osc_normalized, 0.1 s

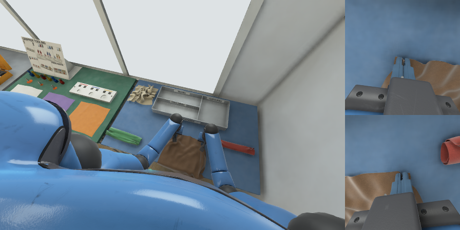R 438 -98 15, 0 0 -100, 0 -100 0, 3. L 446 105 15, 0 0 -100, 0 -100 0, 5. Base. Camera 95 20 896, 49 15 -86, 29 -96 0

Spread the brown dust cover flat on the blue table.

[-0.008, -0.002, 0.030, 0.000, 0.000, 0.000, 0.99, -0.009, 0.005, 0.031, 0.000, 0.000, 0.000, 1.00, 0.000, 0.000, 0.000]
